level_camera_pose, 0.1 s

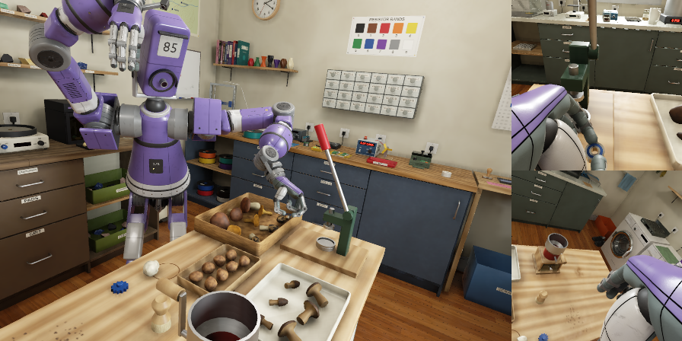R -289 -8 736, 0 100 0, 23 0 -97, 96, tips 15 -12 123, 21 106 124, 4 106 125, -13 107 122. L 141 396 858, -10 82 -57, -98 1 18, 8, tips 18 -31 107, 18 -62 108, 6 -45 66, -10 -42 59. Camera 494, 3 28 96, 100 -10 0
R428498434500600500523500403096t500500500i500500500m500500500r500500500 L535599465490582443402501518008t500500500i500500500m500500500r500500500

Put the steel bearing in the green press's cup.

L542602470500582442400501501000t500498499i501504498m500500499
